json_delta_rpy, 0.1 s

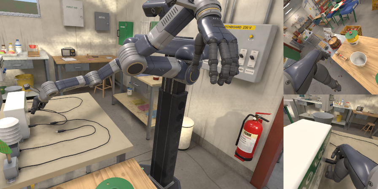R 634 -446 41, 47 -10 -88, -21 -98 0, 13, tips 17 27 106, 18 67 107, 6 44 72, -10 41 62, -22 40 56. L 359 449 460, 4 1 -100, -52 -85 -3, 96, tips 15 12 123, 21 -106 124, 4 -106 125, -13 -107 122, -28 -104 102. Base. Camera 760 668 555, -62 -69 -36, -76 65 7

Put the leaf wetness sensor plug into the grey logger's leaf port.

{"right": {"position": {"x": -3.7, "y": 2.5, "z": 8.0}, "grip": 0.13}}
